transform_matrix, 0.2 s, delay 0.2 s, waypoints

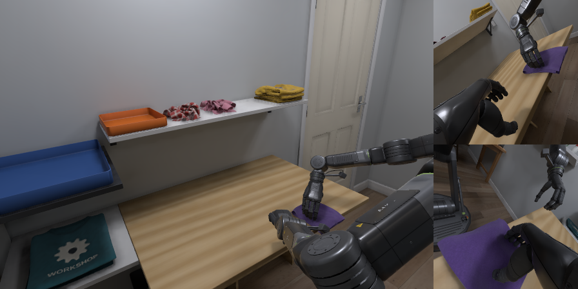R 476 7 798, 0 2 -100, -49 87 2, 72, tips 15 2 125, 21 90 126, 4 89 125, -13 85 122, -27 86 110. L 409 278 867, 28 -19 -94, -77 54 -34, 60, tips 15 -9 124, 21 -84 125, 4 -85 125, -12 -84 122, -28 -87 109. Base. Camera -99 839 1493, 81 -47 -35, -52 -86 -5
right matrix: -0.871 -0.492 -0.003 0.476 -0.492 0.870 0.017 0.007 -0.006 0.017 -1.000 0.798; gripper: 0.072; thumb: 0.015 0.002 0.125; index: 0.021 0.090 0.126; middle: 0.004 0.089 0.125; ring: -0.013 0.085 0.122; little: -0.027 0.086 0.110
left matrix: -0.577 -0.766 0.284 0.409 -0.817 0.543 -0.195 0.278 -0.005 -0.345 -0.939 0.867; gripper: 0.060; thumb: 0.015 -0.009 0.124; index: 0.021 -0.084 0.125; middle: 0.004 -0.085 0.125; ring: -0.012 -0.084 0.122; little: -0.028 -0.087 0.109
base: 0.000 0.000 0.000

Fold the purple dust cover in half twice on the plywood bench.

right matrix: -0.887 -0.461 -0.003 0.469 -0.461 0.887 0.016 0.007 -0.005 0.016 -1.000 0.795; thumb: 0.015 0.004 0.125; index: 0.021 0.089 0.126; middle: 0.004 0.090 0.125
left matrix: -0.577 -0.766 0.284 0.410 -0.817 0.543 -0.195 0.278 -0.005 -0.345 -0.939 0.867; index: 0.021 -0.085 0.125; ring: -0.012 -0.085 0.122
base: 0.001 0.000 0.000
